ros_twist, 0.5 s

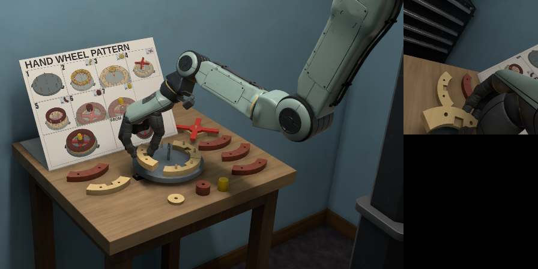R 580 230 80, 0 1 -100, 48 88 0, 21, tips 21 36 148, 31 75 150, 8 76 150, -14 52 67. Base. Camera -702 858 854, 75 -48 -45, -51 -86 6

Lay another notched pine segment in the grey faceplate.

twist: {linear: {x: 0.046, y: -0.055, z: -0.001}, angular: {x: 0.00, y: 0.01, z: -0.71}}
gripper: {position: 0.006}
thumb: {thumb_x: 0.000, thumb_y: 0.000, thumb_z: 0.000}
index: {index_x: 0.000, index_y: 0.000, index_z: 0.000}
middle: {middle_x: 0.000, middle_y: 0.000, middle_z: 0.000}
ring: {ring_x: 0.000, ring_y: 0.000, ring_z: 0.000}
cmd_vel: {linear: {x: 0.000, y: 0.000}, angular: {z: 0.000}}
